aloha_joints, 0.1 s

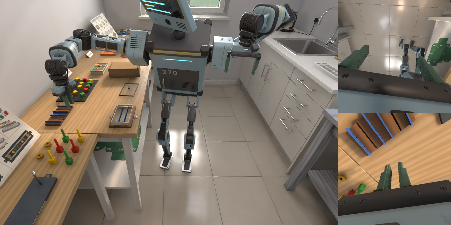R joints -19 110 40 90 -77 83 -67, 478 -523 96, -1 -1 -100, -98 17 1, 17. L joints 30 129 26 122 -43 90 -140, 332 320 299, 0 0 -100, 0 -100 0, 110. Torso joints 395. Base. Camera 1206 154 675, -78 -15 -60, -19 98 1
[0.523, 2.248, 0.462, 2.123, -0.747, 1.568, -2.438, 1.00, -0.330, 1.916, 0.702, 1.567, -1.340, 1.448, -1.177, 0.15, 0.395, 0.000, 0.000, 0.000]

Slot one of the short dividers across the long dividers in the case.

[0.522, 2.248, 0.463, 2.122, -0.748, 1.568, -2.439, 1.00, -0.365, 1.927, 0.699, 1.437, -1.324, 1.439, -1.453, 0.15, 0.395, 0.000, 0.000, 0.000]
